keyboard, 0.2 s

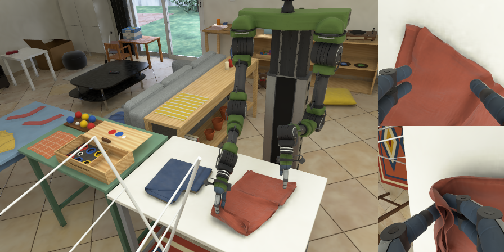R 39 1003 897, -18 88 -43, 34 47 82, 0, tips 0 -5 145, 12 10 148, -12 11 148. L 374 982 1046, 0 100 -2, -22 -2 -97, 75, tips 0 47 145, 12 -46 147, -12 -46 146. Base. Camera 1852, -5 52 85, 100 9 0

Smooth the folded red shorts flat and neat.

L> a20 f10 s13 i1 l1 z7 thumb 0 1 0 index 0 -1 0
